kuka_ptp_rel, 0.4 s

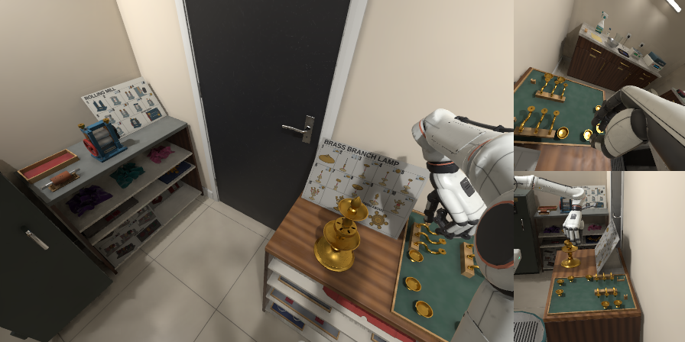R joints -8 23 87 -62 105 95, 617 -39 1046, 8 4 -100, -39 -92 -7, 16, tips 22 48 176, 34 84 178, 9 85 178, -14 57 93, -31 56 84. Torso joints 517. Base. Camera 13 201 1591, 63 40 -67, 53 -85 0

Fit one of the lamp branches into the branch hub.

PTP_REL {A1 7.67, A2 -4.22, A3 11.47, A4 3.50, A5 -34.86, A6 -10.53}
GRIP(17.2)
